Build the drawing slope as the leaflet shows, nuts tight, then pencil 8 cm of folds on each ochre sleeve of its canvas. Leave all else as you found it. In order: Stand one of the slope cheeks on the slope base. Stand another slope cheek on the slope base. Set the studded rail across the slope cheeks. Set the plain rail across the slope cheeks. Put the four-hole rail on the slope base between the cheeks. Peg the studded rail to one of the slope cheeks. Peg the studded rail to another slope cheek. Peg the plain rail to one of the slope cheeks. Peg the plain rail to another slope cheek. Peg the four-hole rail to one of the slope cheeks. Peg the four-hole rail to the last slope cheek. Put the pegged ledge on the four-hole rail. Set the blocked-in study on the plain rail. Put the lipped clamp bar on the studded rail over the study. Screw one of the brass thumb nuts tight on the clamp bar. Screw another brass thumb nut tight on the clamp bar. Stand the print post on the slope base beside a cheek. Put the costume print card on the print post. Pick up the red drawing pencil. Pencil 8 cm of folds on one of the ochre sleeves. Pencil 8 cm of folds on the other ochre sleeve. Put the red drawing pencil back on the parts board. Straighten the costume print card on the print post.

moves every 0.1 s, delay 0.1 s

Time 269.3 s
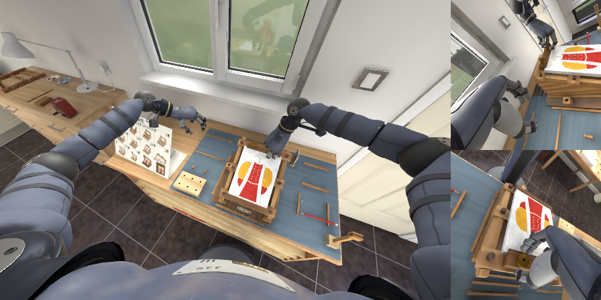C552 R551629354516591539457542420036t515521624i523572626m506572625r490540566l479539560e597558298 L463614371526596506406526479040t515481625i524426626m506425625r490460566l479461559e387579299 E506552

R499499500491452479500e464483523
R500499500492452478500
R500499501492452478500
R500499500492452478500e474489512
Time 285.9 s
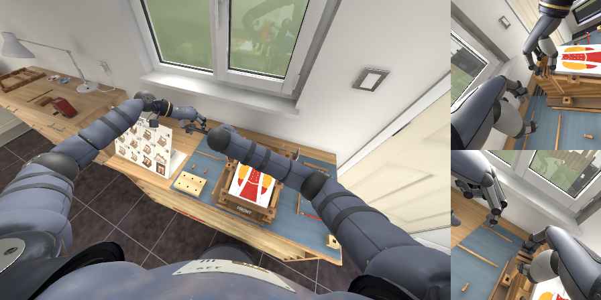C552 R490624359493597522535482592012t515534624i523562625m506562625r490543555l478542551e558599294 L463614371526596506406526479040t515481625i524426626m506425625r490460566l479461559e387579299 E506552

R500515499502501497500
hold
hold
hold
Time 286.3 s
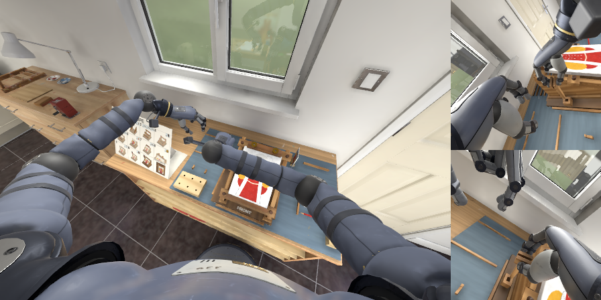C552 R490630359497597525535478591012t515534624i523562625m506562625r490543555l478542551e557601294 L463614371526596506406526479040t515481625i524426626m506425625r490460566l479461559e387579299 E506552

R500500500
R500502500
R499508499500500499500
R499514499
R499513499
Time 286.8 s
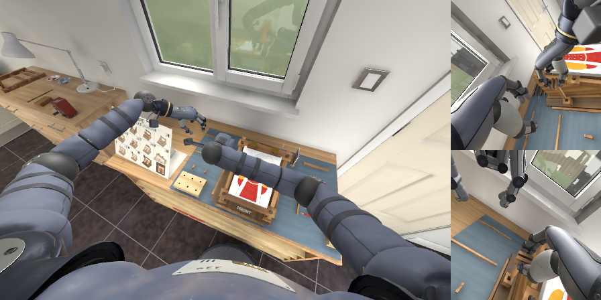C552 R489634359498597524535478591012t515534624i523562625m506562625r490543555l478542551e556602293 L463614371526596506406526479040t515481625i524426626m506425625r490460566l479461559e387579299 E506552

R499508500
R497504499
R496501498
R502499500499500503500
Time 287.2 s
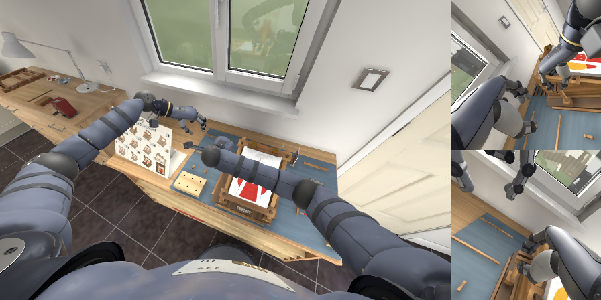C552 R488636359498597525535478591012t515534624i523562625m506562625r490543555l478542551e556602292 L463614371526596506406526479040t515481625i524426626m506425625r490460566l479461559e387579299 E506552

R509498503497500507500e515499500
R514498505496500509500
R516497506496500509500
R518499507496500510500
